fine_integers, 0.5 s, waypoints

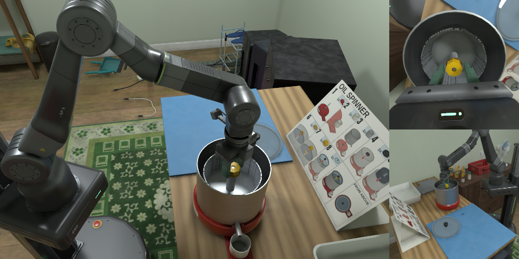R 591 171 1029, 0 0 -100, 51 86 0, 47. Base. Camera 649 -356 1688, -22 68 -70, 95 31 -1
59115,17122,102938,8285,30258,-44,4722,0,0,0

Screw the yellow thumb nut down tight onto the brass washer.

59082,17129,102929,-7826,30476,-57,4722,33,11,0
